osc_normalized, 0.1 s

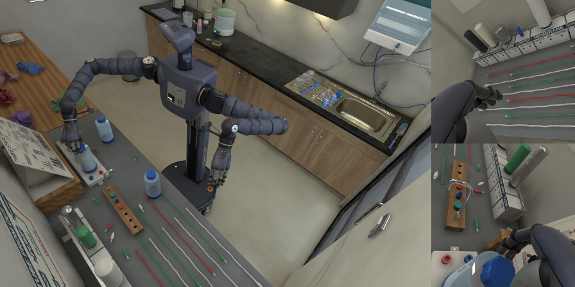R 575 -268 1068, 0 -1 -100, 68 73 0, 57, tips 15 11 125, 24 83 126, 6 83 126, -10 41 66, -21 40 59. L 359 429 1211, 0 0 -100, -94 -34 0, 96, tips 15 12 123, 21 -106 124, 4 -106 125, -13 -107 122, -28 -104 102. Base. Camera 915 702 2079, -60 -31 -74, -56 82 11

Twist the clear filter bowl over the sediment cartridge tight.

[0.000, 0.000, 0.000, -0.001, 0.000, 0.265, -0.17, 0.000, 0.000, 0.000, 0.000, 0.000, 0.000, 0.000, 0.000, 0.000, 0.000, 0.000, 0.000, -0.002, -0.007, 0.005, 0.000, 0.000, 0.000, 0.000, 0.000, 0.000, -1.00, 0.000, 0.000, 0.000, 0.000, 0.000, 0.000, 0.000, 0.000, 0.000, 0.000, 0.000, 0.000, 0.000, 0.000, 0.000, 0.000, 0.000, 0.000]
